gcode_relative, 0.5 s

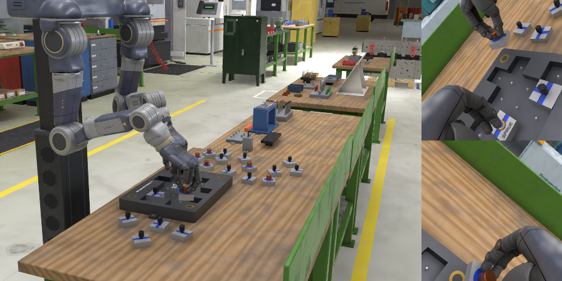R 468 -193 107, 0 6 -100, 99 11 1, 11, tips 15 33 124, 24 60 125, 6 59 125, -10 43 56, -22 42 51. L 332 -15 92, 2 -1 -100, -88 47 -2, 22, tips 15 -28 124, 23 -65 126, 7 -66 125, -10 -41 62, -21 -40 57. Base. Camera 1036 -1453 640, -35 90 -27, 93 37 2

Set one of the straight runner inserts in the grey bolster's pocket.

T1 G91 G1 X-12.1 Y68.3 Z-23.5 A1.8 B-0.5 C-18.4 S0.0
T2 G91 G1 X8.1 Y135.1 Z0.0 A0.3 B0.3 C-5.9 S22.3
T2 M100 (ring) 0.0 -0.1 1.5
T2 M100 (little) 0.4 -0.3 2.4
